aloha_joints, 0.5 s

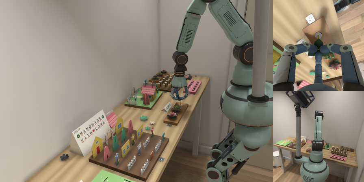R joints -22 24 134 -10 15 -90, 306 130 67, 0 0 -100, -51 86 0, 9, tips 0 -12 133, 10 7 133, -11 7 133. Torso joints 291. Base. Camera -3 1241 616, 43 -81 -39, -89 -45 -5
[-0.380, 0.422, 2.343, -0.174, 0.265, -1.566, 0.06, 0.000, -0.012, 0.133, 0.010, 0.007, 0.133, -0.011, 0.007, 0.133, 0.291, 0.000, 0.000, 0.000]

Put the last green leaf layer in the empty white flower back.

[-0.336, 0.458, 2.386, -0.221, 0.184, -1.562, 0.00, 0.000, -0.008, 0.130, 0.006, 0.003, 0.130, -0.008, 0.004, 0.130, 0.291, 0.000, 0.000, 0.000]
